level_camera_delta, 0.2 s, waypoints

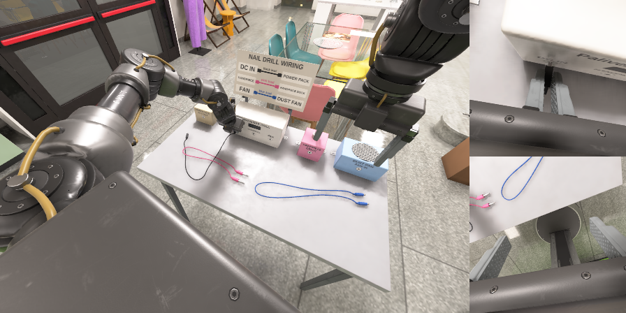R 231 273 258, 0 100 0, 81 0 -58, 110. L 4 600 673, 23 87 44, 89 0 -46, 11. Camera 1476, 0 77 64, 100 0 0

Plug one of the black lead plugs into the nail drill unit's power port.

R500500501 L504499508501500500490
